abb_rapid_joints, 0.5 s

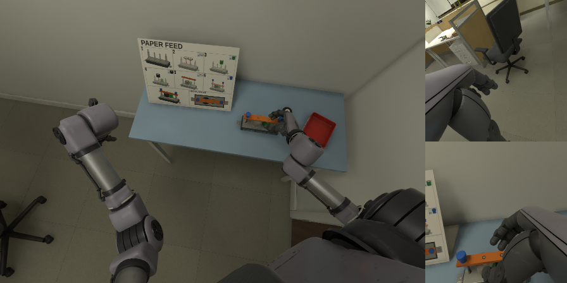R joints -35 23 118 -21 -41 109, 364 -388 170, 57 30 -77, 47 -88 0, 35, tips 15 22 124, 23 72 125, 5 72 125, -11 40 66, -27 37 60. L joints 29 -9 90 133 106 -104, 578 219 239, 14 -1 -99, -3 -100 0, 96, tips 15 12 123, 26 -105 124, 5 -106 125, -16 -106 122, -40 -102 103. Torso joints 582. Base. Camera 205 -27 887, 27 -16 -95, -51 -86 0
T_ROB_R: MoveAbsJ [-35.3,23.5,117.5,-21.3,-40.8,108.6], vmax, fine, tool0;
T_ROB_R: g_MoveTo 34.7;
T_ROB_R: Set_thumb [15.1,22.2,124.2];
T_ROB_R: Set_index [22.7,71.9,125.1];
T_ROB_R: Set_middle [5.0,71.9,124.8];
T_ROB_R: Set_ring [-11.3,40.2,66.5];
T_ROB_R: Set_little [-27.0,37.4,60.0];
T_ROB_L: MoveAbsJ [28.7,-8.9,90.2,132.8,105.6,-104.5], vmax, fine, tool0;
T_ROB_L: g_MoveTo 96.0;
T_ROB_L: Set_thumb [15.0,12.0,123.1];
T_ROB_L: Set_index [25.9,-105.4,124.4];
T_ROB_L: Set_middle [5.0,-106.2,125.3];
T_ROB_L: Set_ring [-16.1,-106.4,121.7];
T_ROB_L: Set_little [-39.7,-102.0,103.2];
Set_torso [582.4];
Set_base [0.0,0.0,0.0];

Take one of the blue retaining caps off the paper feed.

T_ROB_R: MoveAbsJ [-30.4,19.6,114.5,-19.8,-41.0,103.1], vmax, fine, tool0;
T_ROB_R: g_MoveTo 34.9;
T_ROB_R: Set_thumb [15.2,23.0,123.9];
T_ROB_R: Set_index [22.6,72.0,125.1];
T_ROB_R: Set_middle [5.0,72.1,124.8];
T_ROB_R: Set_ring [-11.3,41.0,65.9];
T_ROB_R: Set_little [-27.0,37.7,59.4];
T_ROB_L: MoveAbsJ [28.7,-8.8,90.2,132.8,105.6,-104.5], vmax, fine, tool0;
